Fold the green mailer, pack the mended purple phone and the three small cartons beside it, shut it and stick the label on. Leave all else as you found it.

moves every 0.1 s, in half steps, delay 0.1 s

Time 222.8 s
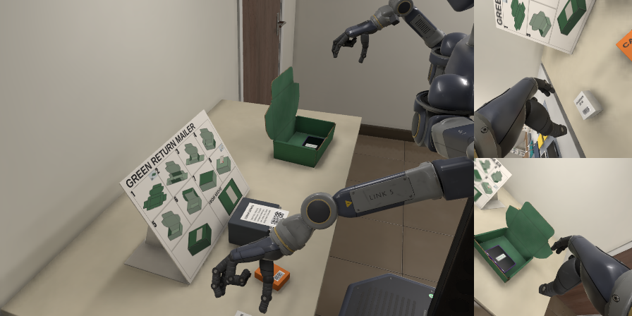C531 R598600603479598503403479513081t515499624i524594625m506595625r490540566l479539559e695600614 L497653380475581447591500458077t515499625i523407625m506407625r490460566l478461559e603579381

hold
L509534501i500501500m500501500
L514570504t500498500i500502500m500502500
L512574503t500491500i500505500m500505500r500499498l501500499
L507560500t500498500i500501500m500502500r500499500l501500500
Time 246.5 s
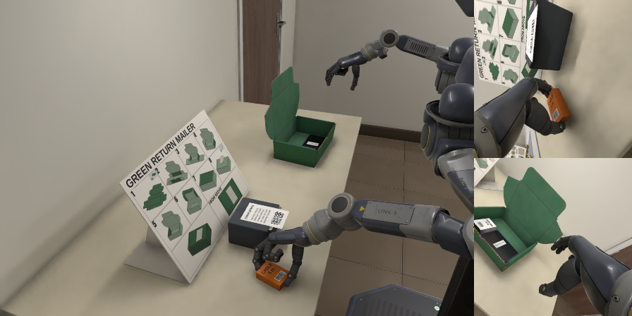C531 R597630614479598503403479513080t515499624i524594625m506594625r490540566l478539560e706605592 L517676417462581454578501437064t515491625i523412625m506413625r490460563l479461556e601606365

L502458497r500500497l500500498
L503418502500502500500l500500498
L507406523500506500500t501471495m500516497r500499497l500499498
L512416547500510500500e479418508
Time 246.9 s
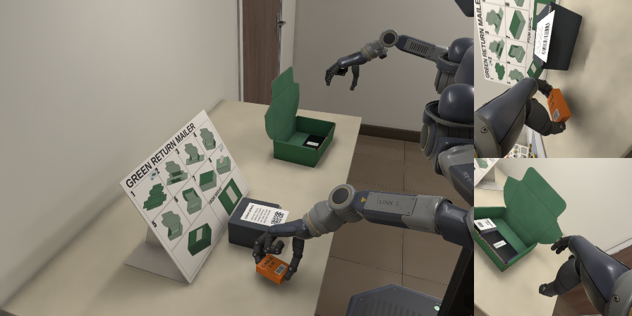C531 R597630614479598503403479513080t515499624i524594625m506594625r490540566l478539560e706605592 L517665417462581455577500436063t515492625i523413625m507414625r490460560l479460554e600592365

L516444570500516500500e465448512
L520470588500520500500r500499498l500499499e446482517
L522488597500522500500
L523496598500522500500
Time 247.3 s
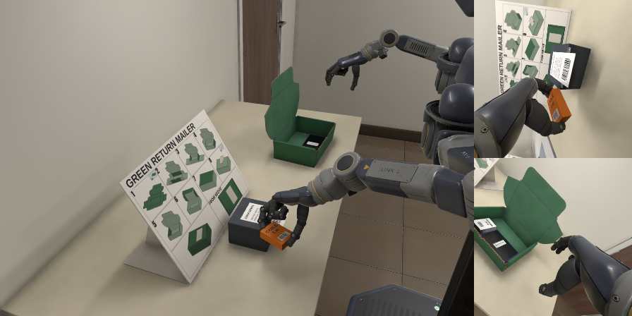C531 R597630614479598503403479513080t515499624i524594625m506594625r490540566l478539560e706605592 L520654431458581459570500428063t515492624i523413625m507413625r490459558l478459552e593586367

L523500598500522500500t501471496r500499499l500499499
L525500599500524500500e417516537
L525498599500524500500
L523498598500522500500
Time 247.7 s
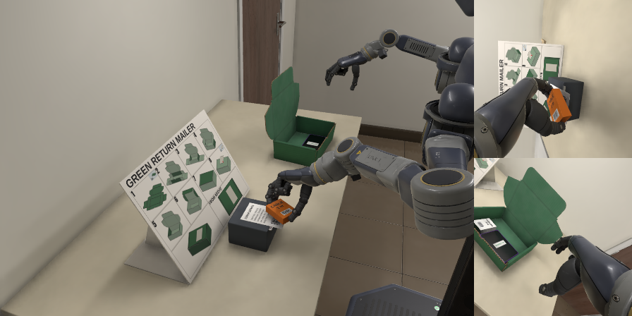C531 R597630614479598503403479513080t515499624i524594625m506594625r490540566l478539560e706605592 L525654456450581468554500416063t515492624i523413625m507414625r490458556l478458551e571591377

L522500599503522499500
L522500599503524499500e425514572
L523498598500524500500
L523498595500522500500
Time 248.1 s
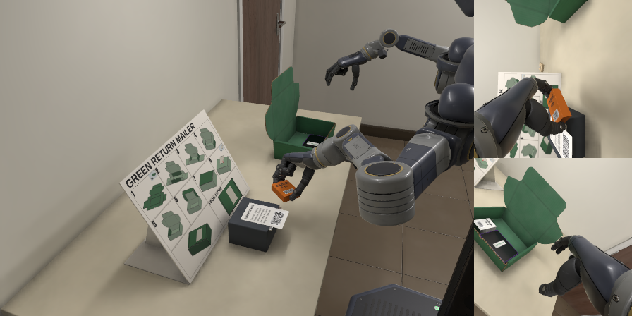C531 R597630614479598503403479513080t515499624i524594625m506594625r490540566l478539560e706605592 L530654479446581477538500408063t515492624i523413625m507414625r490458556l478458551e554595393

L523498598502522501500
L523500598502524501500e452506588
L522498597500524500500
L522498597500524500500
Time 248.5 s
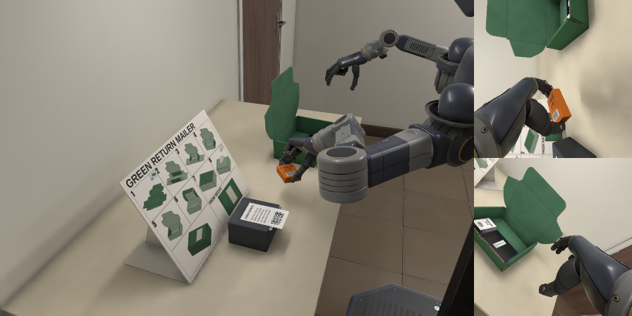C531 R597630614479598503403479513080t515499624i524594625m506594625r490540566l478539560e706605592 L535654501443581487522500402063t515492624i523413625m507414625r490458556l478458551e543596412

L523498598502522501500
R502498497 L523498595502522501500e479500585
L523498595501524498500
L522498597501524498500
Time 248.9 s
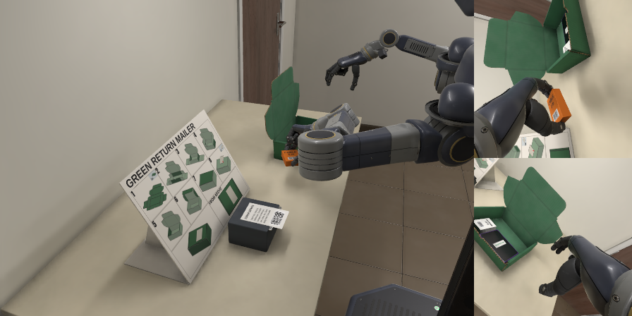C531 R597631614479598503403479513080t515499624i524594625m506594625r490540566l478539560e706605592 L540654524441581497505499400063t515492624i523413625m507414625r490458556l478458551e538597431

L522498597502524501500
L523498595502524501500e501498577
L521498594503522499500e504492575
L520498596503522499500
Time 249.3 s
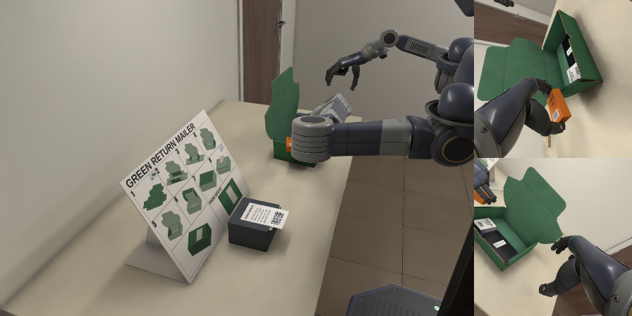C531 R597630614479598503403479513080t515499624i524594625m506594625r490540566l478539560e706605592 L545654546442581507487499401063t515492624i523413625m507414625r490458556l478458551e539597448

L520498596502524501500
L520498596502524501500t502470495
L520498596502524501500e521498575
L520498596502524501500e528498575
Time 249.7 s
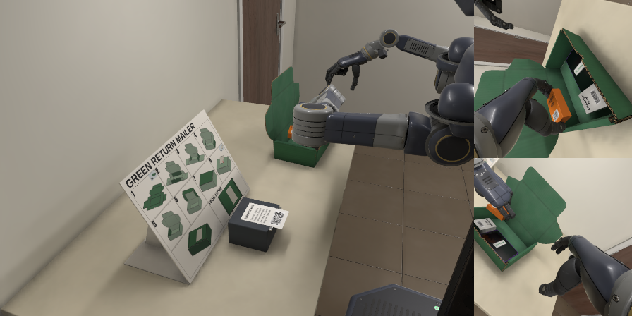C531 R597630614479598503403479513080t515499624i524594625m506594625r490540566l478539560e706605592 L549654566444581516472499404063t515492624i523413625m507414625r490458556l478458551e541597461

L520498596503522499500e532504575
L518498587501520498500
L510496553502514501500
hold
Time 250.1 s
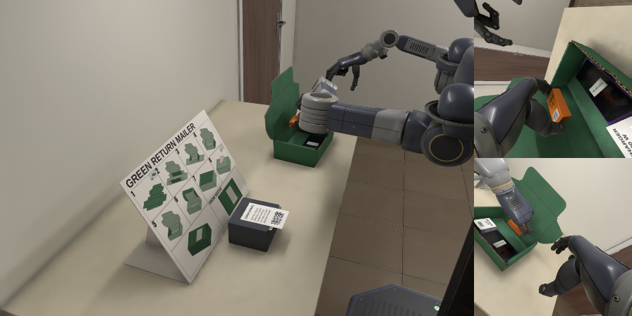C531 R597631614479598503403479513080t515499624i524594625m506594625r490540566l478539560e706605592 L554654589448581526455499410063t515492624i523413625m507413625r490458556l478458551e550598479

hold
hold
hold
L501500498
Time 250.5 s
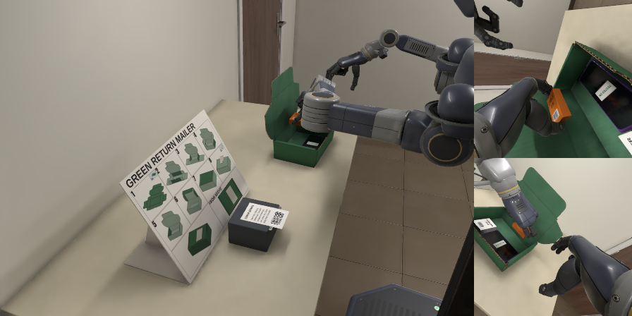C531 R597630614479598503403479513080t515499624i524594625m506594625r490540566l478539560e706605592 L554654589447581527454500411063t515492624i523413625m507413625r490458556l478458551e550598479

L503520502
L508552510t503471496
L508570510e517540522
L505566503500500500500e514532515
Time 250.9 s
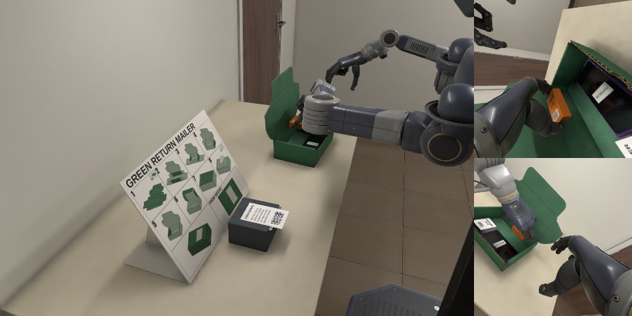C531 R597630614479598503403479513080t515499624i524594625m506594625r490540566l478539560e706605592 L554660591448581527454500411063t515492624i523413625m507414625r490458556l478458551e551602480

L503552499
L499540497
L498528499
L498524499
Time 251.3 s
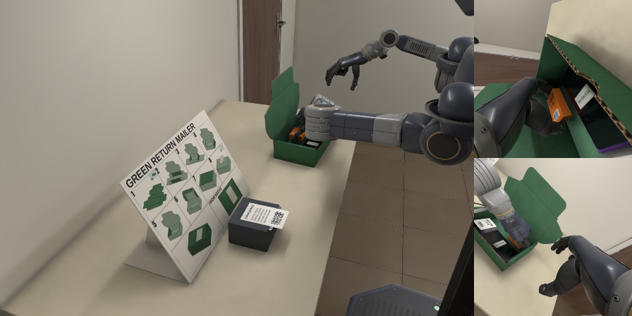C531 R597630614479598503403479513080t515499624i524594625m506594625r490540566l478539560e706605592 L555673592448581527454500411063t516492624i523413625m507414625r490458556l478458551e553609483

L498516499t500485499i499507500m499508499
L502508501t499500500i500500501m500501500
L502504501t500501500i500498500m500498500
Lt501502500i501497500m501497500
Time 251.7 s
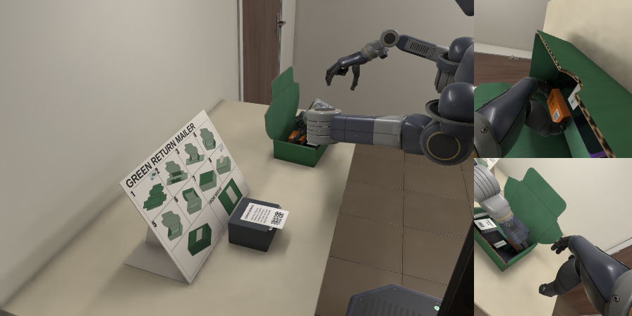C531 R597630614479598503403479513080t515499624i524594625m506594625r490540566l478539560e706605592 L554675592448581527454500411065t516494624i523413625m507414625r490458556l478458551e554610483

Lt501502500i501495500m500496500
Lt500505500i501494500m500495500r500501502l500501501
Lt499503500i502494500m500495500r500503503l501502505
Lt499501500m499495500r500502506l500501503
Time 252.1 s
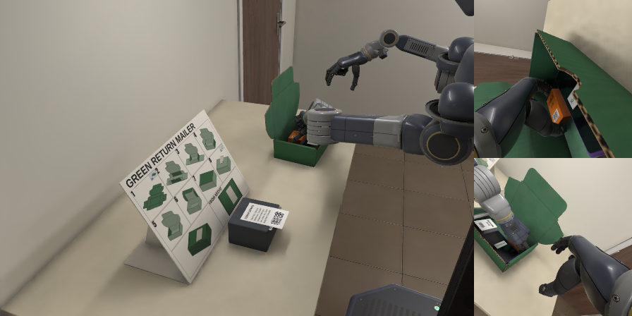C531 R597630614479598503403479513080t515499624i524594625m506594625r490540566l478539560e706605592 L554676593448581527454501411074t516498624i522409625m507409625r490458557l478459551e554611483

Lt499499500i503496500l501501506
Lr500500503
Lr500500502l501501504
Lt500499500r500500502
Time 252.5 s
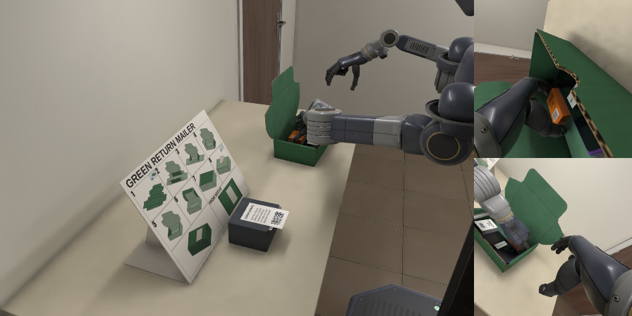C531 R597630614479598503403479513080t515499624i524594625m506594625r490540566l478539560e706605592 L554676593448581528454501411077t515498624i523406626m506406626r490460563l479461559e554611483

Li503499500m500500499r500500502
L502480497r500500502
L504438498i503500500m500501500e492464498
L499406490498498499500i500503500r500500501e485446491
L495400476499494497500i498504500m500501500e480442479
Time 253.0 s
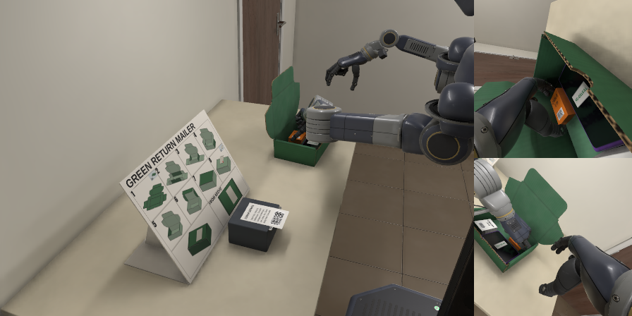C531 R597631614479598503403479513080t515499624i524594625m506594625r490540566l478539560e706605592 L554667593448581527454500411077t515498624i526406626m506406625r490460565l479461559e552604482

L488414453503490495500m500502500e470450461
L480432432505484491500m500502500
L474456415504478489500
L471466408505476487500
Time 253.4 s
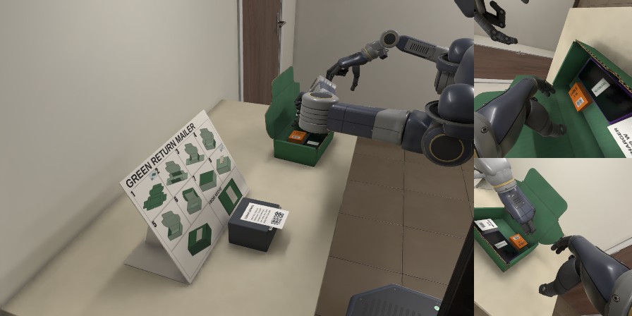C531 R597630614479598503403479513080t515499624i524594625m506594625r490540566l478539560e706605592 L551650582449583524463505407074t515498624i524409626m506408625r490460566l479461559e544595469

L471476404506476485500e471492413
L472478402506476485500e477490410
L472480402505476487500
L471482404505476487500
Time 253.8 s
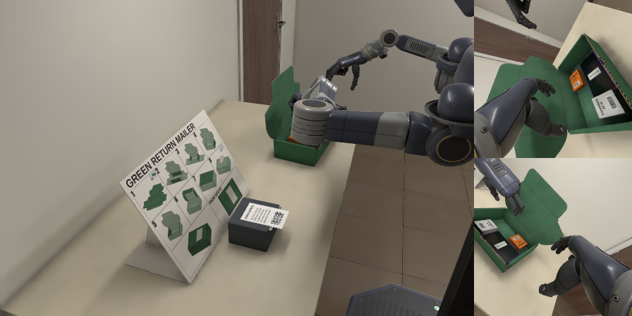C531 R597631614479598503403479513080t515499624i524594625m506594625r490540566l478539560e706605592 L545645561454587520481512403074t515497624i524409626m506409625r490460566l479461559e539594448

L469478403506476485500
L469480403506476485500e503496402
L469480403505476487500
L471480404505476487500
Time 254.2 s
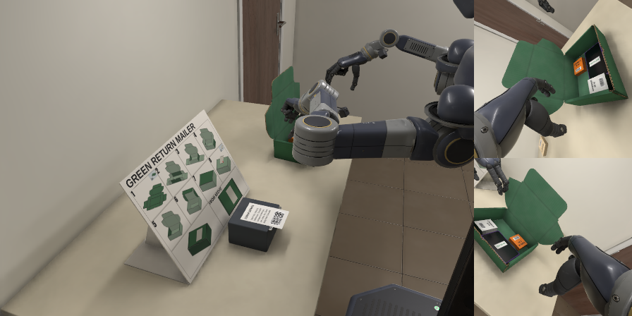C531 R597630614479598503403479513080t515499624i524594625m506594625r490540566l478539560e706605592 L538641540460590517500518402074t515497624i524409626m506409625r490460566l479461559e539594427

L472480402505476487500e524496405
L470480401505476487500e532492407
L469480403506476485500e539496407
L471480404506478485500e547496414
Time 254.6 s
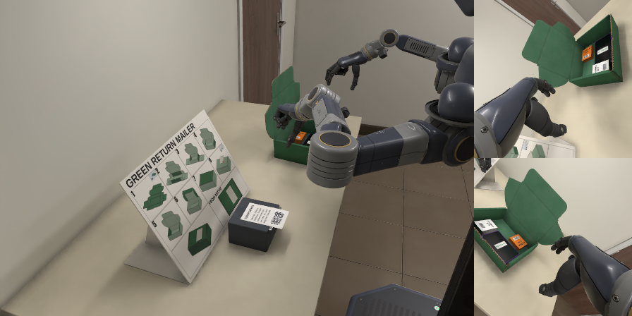C531 R597630614479598503403479513080t515499624i524594625m506594625r490540566l478539560e706605592 L532637521465593515518522404074t515497624i524409626m506409625r490460566l479461559e544594410

L471480404505478487500
L471480404505476487500
L471478404505476487500e560498431
L471480404505476487500e563496437
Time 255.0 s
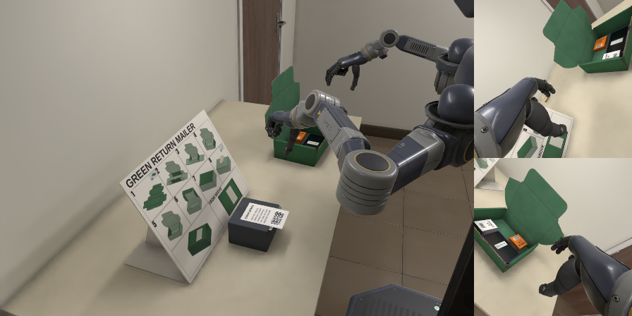C531 R597630614479598503403479513080t515499624i524594625m506594625r490540566l478539560e706605592 L525632497474596514539524411074t515497624i524409626m506409625r490460566l479461559e559594387

L471480404505478487500e565500441
L471480404506478485500e564502452
L471480404506476485500
L471480404505476487500
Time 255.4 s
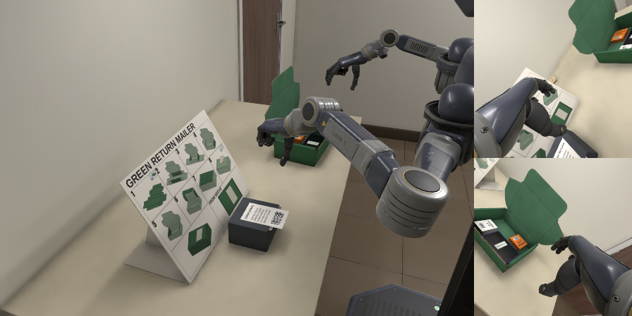C531 R597631614479598503403479513080t515499624i524594625m506594625r490540566l478539560e706605592 L518628476482597515557523421074t515497624i524409626m506409625r490460566l479461559e573595375

L478484427503482490500
L490492466
L498498492
L502500501500500500500
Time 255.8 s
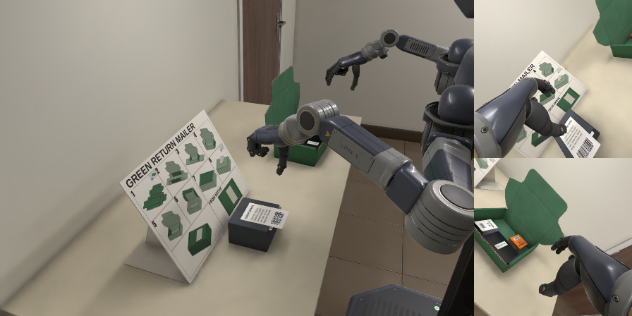C531 R597630614479598503403479513080t515499624i524594625m506594625r490540566l478539560e706605592 L514625464486598515566521428074t515497624i524409626m506409625r490460566l479461559e579596372

hold
B503498500
B511492500
B523484500
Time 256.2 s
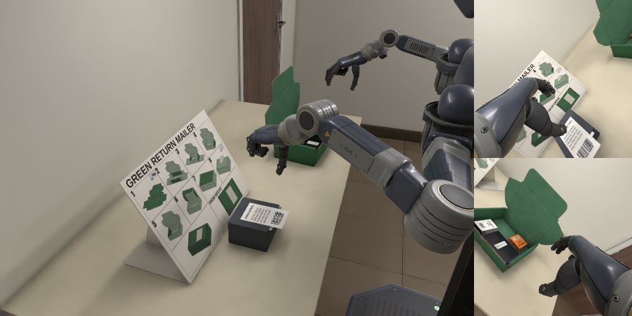C531 R597630614479598503403479513080t515499624i524594625m506594625r490540566l478539560e705605594 L514625465486598516566521428074t515497624i524409626m506409625r490460566l479461559e578596374

B534476501
B542470501
B547466501
B547466500
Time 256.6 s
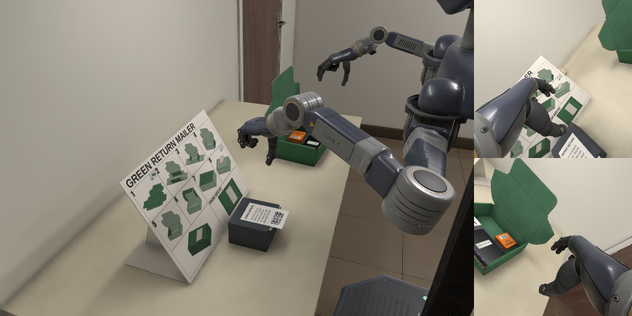C531 R587630632479598503403479513080t515499624i524594625m506594625r490540566l478539560e695605614 L505625482486598516566521428074t515497624i524409626m506409625r490460566l479461559e568596393

B544469500
B538473501
B529480501
B517488500
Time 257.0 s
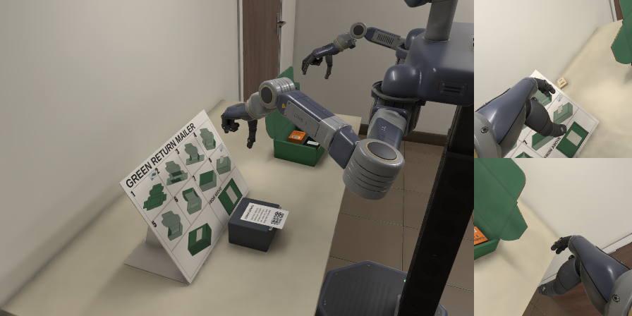C531 R576631653479598502403479512080t515499624i524594625m506594625r490540566l478539560e685605632 L495625503486598515566521428074t515497624i524409626m506409625r490460566l479461559e559596411

hold
hold
hold
hold
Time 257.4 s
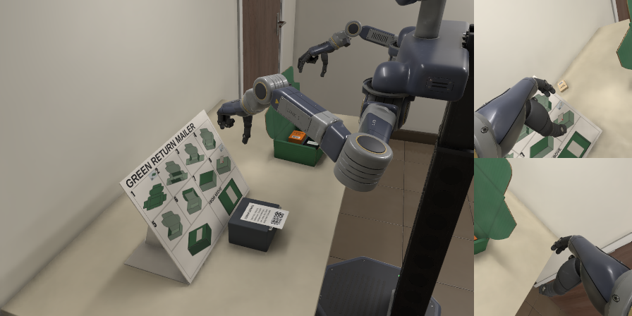C531 R576630654479598503403479512080t515499624i524594625m506594625r490540566l478539560e685605633 L494625505486598515566521428074t515497624i524409626m506409625r490460566l479461559e559596413

hold
hold
hold
hold
